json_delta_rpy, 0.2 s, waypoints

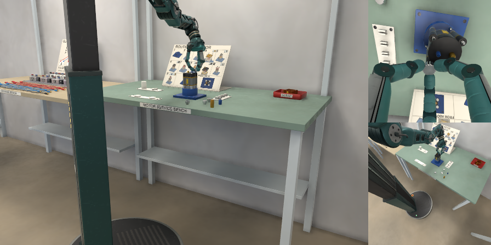R 490 323 1002, 0 0 -100, -22 97 0, 16, tips 0 -18 150, 14 8 151, -13 7 151. Base. Camera -227 -1204 1166, 38 89 -26, 92 -39 0

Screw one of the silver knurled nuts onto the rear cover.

{"arm": {"position": {"x": -0.6, "y": -0.6, "z": 0.9}, "rotation": {"roll": 0.0, "pitch": 0.0, "yaw": 1.5}, "grip": 0.01, "thumb": {"thumb_x": 0.0, "thumb_y": 4.0, "thumb_z": -2.0}, "index": {"index_x": -7.0, "index_y": -4.0, "index_z": -4.0}, "middle": {"middle_x": 7.0, "middle_y": -4.0, "middle_z": -4.0}}}
